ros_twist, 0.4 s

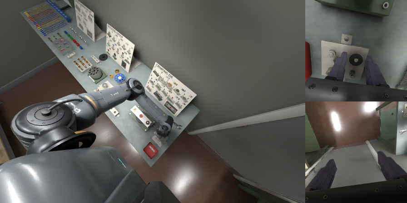R 355 -504 611, 0 0 -100, 0 100 0, 94. L 291 35 34, 0 0 -100, 100 -1 0, 42. Base. Head 45 69. Camera 200 39 930, 26 26 -93, 71 -71 0

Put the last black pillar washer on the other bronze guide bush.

right_twist: {linear: {x: 0.000, y: 0.000, z: 0.000}, angular: {x: 0.00, y: 0.00, z: 0.00}}
right_gripper: {position: 0.094}
left_twist: {linear: {x: -0.001, y: 0.000, z: -0.001}, angular: {x: 0.02, y: -0.01, z: 0.00}}
left_gripper: {position: 0.025}
cmd_vel: {linear: {x: 0.000, y: 0.000}, angular: {z: 0.000}}
head: {pan: 0.00, tilt: 0.00}
